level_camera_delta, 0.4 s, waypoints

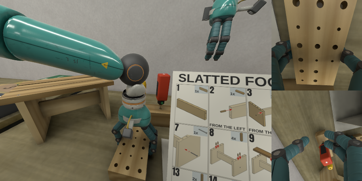R 251 11 344, 1 100 -1, -41 0 -91, 30, tips 0 -24 145, 12 23 147, -12 23 147. L -3 274 221, 1 100 0, -98 1 22, 83, tips 0 51 146, 12 -49 147, -12 -49 147. Base. Head 0 22. Camera 1068, 0 38 93, 100 0 0

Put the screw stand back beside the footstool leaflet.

R500500500500500500501t500500500i500500500m500500500 L500503499500500500486t500446483i500546489m500546489 B500500500
